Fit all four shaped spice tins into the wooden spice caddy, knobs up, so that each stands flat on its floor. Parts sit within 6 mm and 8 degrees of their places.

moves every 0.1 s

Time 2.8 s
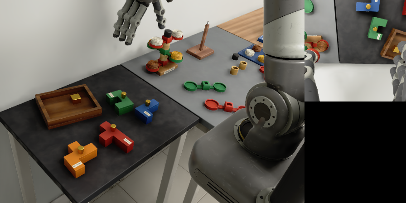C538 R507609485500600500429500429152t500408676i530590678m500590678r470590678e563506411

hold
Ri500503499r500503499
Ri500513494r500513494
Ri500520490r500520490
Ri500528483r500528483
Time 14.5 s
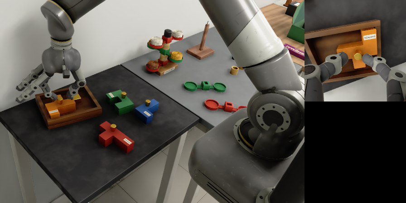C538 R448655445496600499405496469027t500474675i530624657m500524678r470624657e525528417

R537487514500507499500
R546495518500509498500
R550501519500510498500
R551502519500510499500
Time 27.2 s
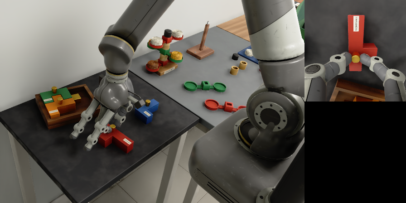C538 R491662421500600500435500424013t500482676i530624658m500518678r470624658e545511408

Rt500521490i500492506m500467483r500492507
Rt500522490i500492506m500467483r500492506
Ri500492506r500492506
Ri500492505r500492506
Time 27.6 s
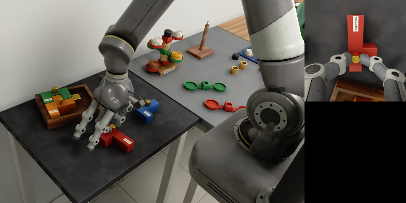C538 R491662421500600500435500424011t500483675i530615664m500517677r470615665e545511408

Ri500492505r500492505
Ri500492505r500493504
R500499500i500492505r500497502
R499495501500503500500i500492505r500494503
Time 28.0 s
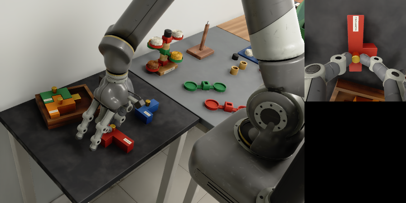C538 R491662421500600500435500424011t500483675i530604672m500517677r470606671e545511408

R497489503500507500500i500491504
R492478507500516500500r500496502
R487468511500525500500i500496502r500496502
R484469514500531500500
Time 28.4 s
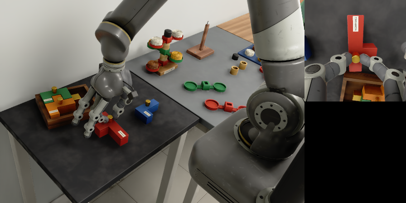C538 R487653424499600500418500442011t500483675i530595676m500517677r470601674e549509404

R483476515499535500500
R482487517499536500500r500497501
R482496516500535501500
R483500516500535501500
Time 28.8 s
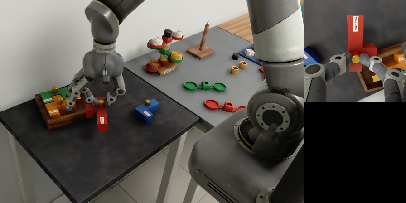C538 R479646431499600500400499493011t500483675i530595676m500517677r470596676e546509403

R483500516500535501500r500498501
R482500516501535501500
R482500516501535501500
R483500515500535501500
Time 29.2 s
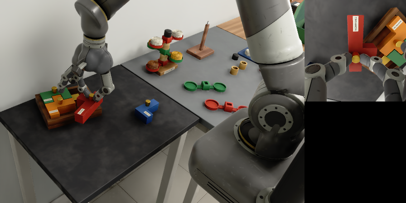C538 R471647437498600501411498546011t500483675i530595676m500517677r470595677e539513403

R483500515500535501500
R484502514501533501500
R486504513501529500500e482510495
R490506509501519500500
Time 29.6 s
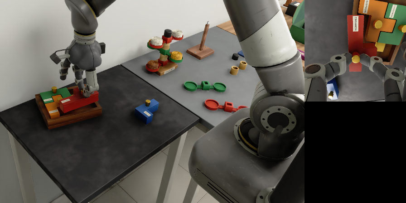C538 R464648444499600502445497584011t500483675i530595676m500517677r470594677e532517402

R495507504501509501500
R499504502500504501500
hold
hold
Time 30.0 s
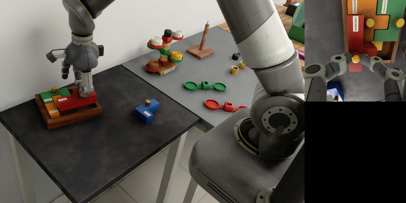C538 R463650445498600502453497588011t500483675i530595676m500517677r470594677e529519402

hold
R500501500
R501502500500500501500
R501504500
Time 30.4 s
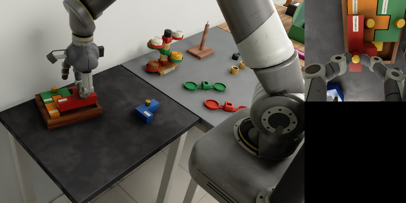C538 R463650445498600502453497588011t500483675i530595676m500517677r470594677e530519403

R500504500
R500505500
R500505500
R501505500
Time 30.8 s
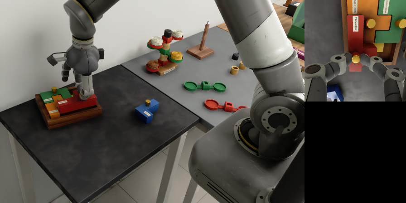C538 R463653445497600502453497588011t500483675i530595676m500517677r470594677e529520403

R501505500
R500505500
R500505499
R500505500
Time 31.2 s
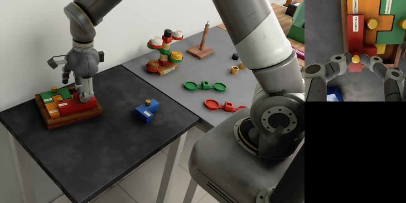C538 R463655445497600502453497588011t500483675i530595676m500517677r470594677e528521404

R500505500
R500505500
R500505500
R500505500
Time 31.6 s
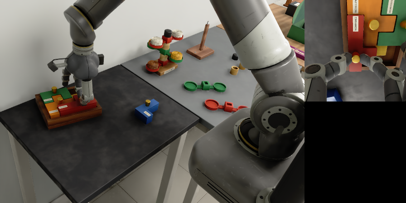C538 R463657445497600502453497588011t500483675i530595676m500517677r470594677e526522404

R501505500
R501505500
R500504500
R500503500
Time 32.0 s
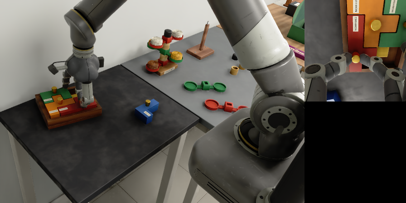C538 R463660445498600502453497588011t500483675i530595676m500517677r470594677e525523405

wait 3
Rt500511496m500482493
Rt500499500m500499500
Rt500498500m500501500
R500501500t500497500m500502500
Rt500497500m500503500
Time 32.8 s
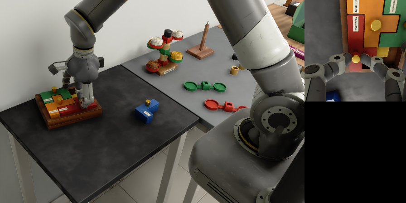C538 R463660445497600502453497588015t500481676i530595676m500519678r470594677e525523405

Rt500494500i500508496m500505500r500509496
Rt500494500i500517491m500505500r500517491
Ri500517490m500503500r500517490
Ri500516489m500501500r500515490
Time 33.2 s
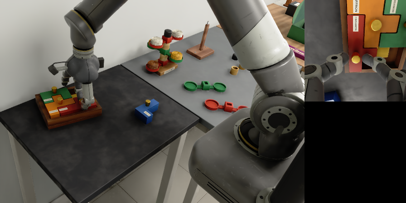C538 R463660445497600502453497588026t500475676i530609669m500524678r470609669e525523405

Ri500513490r500513490
R500497500i500511491r500511491
R501492501i500507494r500508493
R508486502
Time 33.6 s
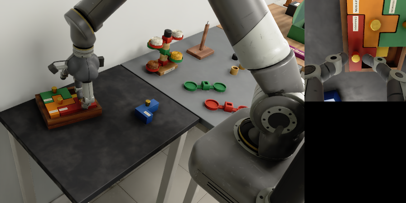C538 R463658445497600502453497588027t500474676i530623658m500524678r470622659e526522404

R519480504
R532482506i500501499
R545490509499500499500
R553498510
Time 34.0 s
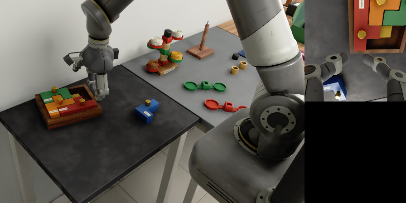C538 R476652448497600502453497588027t500474676i530624657m500524678r470624657e536515404

R555502511499500499500
R555503511
R555504511499500498500
R553505510
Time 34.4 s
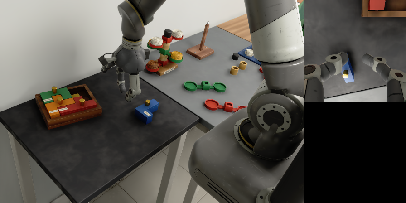C538 R498652453498600501453498588027t500474676i530624657m500524678r470624657e548510406

R548505510
R537503507499500499500
R522502504
R510501502
